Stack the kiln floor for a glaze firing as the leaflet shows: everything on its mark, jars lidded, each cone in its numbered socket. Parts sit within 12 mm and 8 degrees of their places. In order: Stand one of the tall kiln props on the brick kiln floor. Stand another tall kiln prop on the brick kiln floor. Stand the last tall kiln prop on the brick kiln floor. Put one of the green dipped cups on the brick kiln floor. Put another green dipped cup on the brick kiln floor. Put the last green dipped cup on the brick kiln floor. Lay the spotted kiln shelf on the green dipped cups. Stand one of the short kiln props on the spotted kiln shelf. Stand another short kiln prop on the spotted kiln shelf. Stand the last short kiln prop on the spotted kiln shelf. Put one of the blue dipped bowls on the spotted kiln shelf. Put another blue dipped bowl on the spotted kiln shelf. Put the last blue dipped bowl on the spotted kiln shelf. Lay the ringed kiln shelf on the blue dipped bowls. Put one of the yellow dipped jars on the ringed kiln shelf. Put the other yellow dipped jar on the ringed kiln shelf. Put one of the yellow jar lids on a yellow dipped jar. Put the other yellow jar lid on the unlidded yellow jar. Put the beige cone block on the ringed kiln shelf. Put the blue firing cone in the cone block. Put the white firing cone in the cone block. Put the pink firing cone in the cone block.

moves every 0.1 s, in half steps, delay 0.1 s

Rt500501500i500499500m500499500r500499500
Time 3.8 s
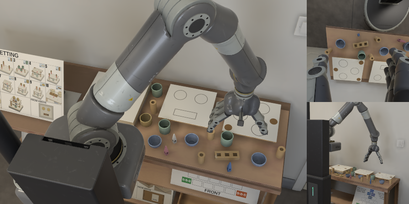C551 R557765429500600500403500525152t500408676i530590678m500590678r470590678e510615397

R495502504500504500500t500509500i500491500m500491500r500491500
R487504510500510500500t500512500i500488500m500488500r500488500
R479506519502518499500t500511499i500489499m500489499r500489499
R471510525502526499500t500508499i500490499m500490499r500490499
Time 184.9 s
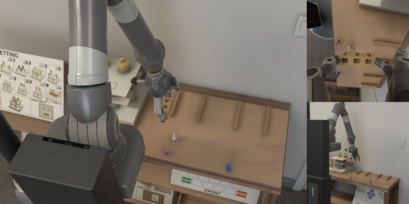C551 R491776467514599498515500599090t500440676i530605672m500553678r470594677e451616443

R447476529500464500500
R444476529500464500500
R445476530501464502500
R447476529501464502500e471486479
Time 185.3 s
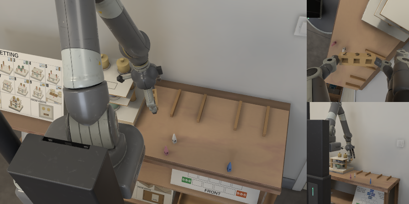C551 R479771474514599502486500599090t500440676i530605672m500553678r470594677e444612438

R448476531500464500500e470488481
R445476530500464500500
R447476529500464500500
R447476529500462500500
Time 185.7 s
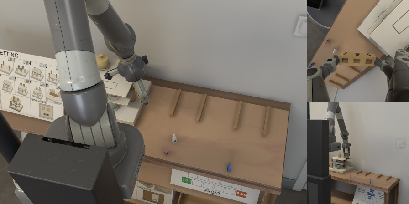C551 R467766480513599506459500591090t500440676i530605672m500553678r470594677e439610433

R447476529500462500500
R447476529500464500500
R448478531498464501500
R446478532498464501500
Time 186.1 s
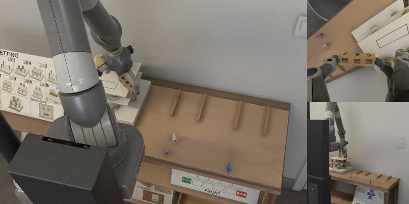C551 R455761487511599509435500576090t500440676i530605672m500553678r470594677e437608430

R448480531500464500500
R447484529501464502500
R447490529501464502500
R449498529500464500500
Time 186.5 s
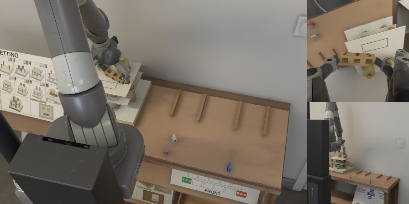C551 R443757494508599512416500554090t500440676i530605672m500553678r470594677e436607429

R449510529500466500500
R459532522500472500500
R471548515501480502500
R486548508501490502500
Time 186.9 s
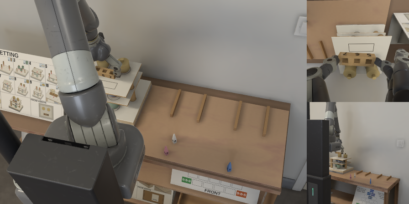C551 R432762499505599513406501533090t500440676i530605672m500553678r470594677e434612436

R498538501
R500520497
R502506499
hold
